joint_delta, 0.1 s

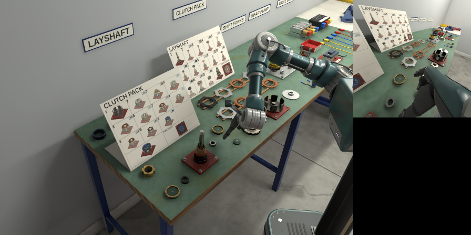R joints 112 11 -118 105 -86 106 26, 488 -64 97, 44 -16 -88, -35 -94 0, 72, tips 15 -12 123, 15 106 123, 6 44 74, -10 40 66, -21 39 59. Torso joints 650. Base. Camera 610 920 930, 8 -78 -62, -100 -10 -1

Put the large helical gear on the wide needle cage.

R527539459592537468577499t500500500i501500500m500500499r500500500l500501499 B500500500
